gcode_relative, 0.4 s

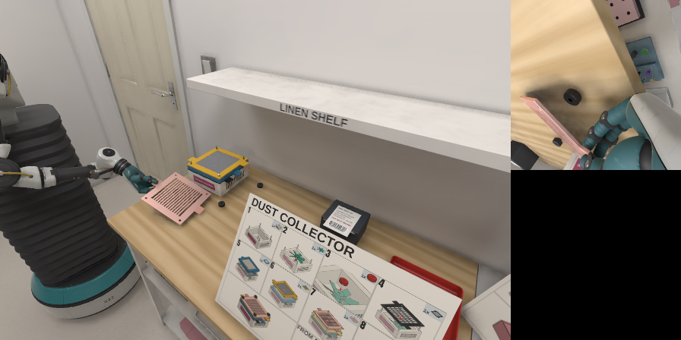R 324 -533 66, 55 -82 15, 2 -17 -99, 1, tips 17 39 124, 23 55 124, 6 54 123, -10 43 56, -22 42 51. Base. Camera 80 -1375 647, 56 62 -55, 74 -67 -1

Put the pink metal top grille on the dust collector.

G91 G1 X-0.5 Y-3.7 Z32.6 A-9.1 B-5.2 C1.3 S0.0
